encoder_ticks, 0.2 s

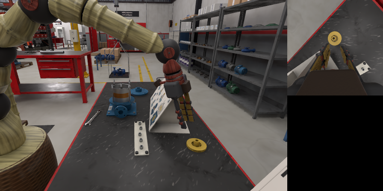R joints 7 24 19 72 1 47 36, 784 -87 118, 32 -3 -95, -65 -73 -19, 40. Torso joints 48. Camera 552 -614 435, 11 93 -36, 99 -12 1
2125,2316,2268,2863,2055,2579,2458,40,48

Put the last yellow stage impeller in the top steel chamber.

2128,2443,2214,2734,2053,2712,2422,40,48
